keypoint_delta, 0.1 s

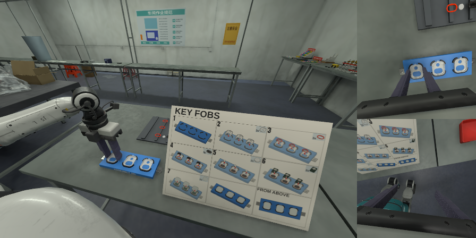R 292 190 2, 0 100 0, 85 0 -53, 128. L -274 411 325, 0 100 0, 97 0 -22, 41. Base. Camera 1263, 0 57 82, 100 0 0

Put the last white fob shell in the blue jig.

R500500500 L500500500506500499494500501 B500500500
